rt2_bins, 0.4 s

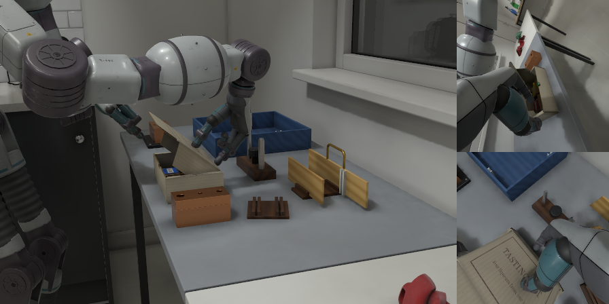R 612 -130 90, -66 -23 -72, 49 59 -64, 49, tips 22 11 153, 21 105 155, 9 55 93. L 407 -75 131, 50 28 -82, -54 84 -4, 23, tips 21 -27 153, 22 -88 155, 9 -55 93. Base. Camera 747 -1378 440, -7 96 -27, 100 6 -3

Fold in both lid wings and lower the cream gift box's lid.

0 123 123 125 139 120 119 148 128 128 128 128 128 128 128 128 128 123 99 132 123 158 111 205 128 128 128 128 128 128 128 128 128 128 128 128
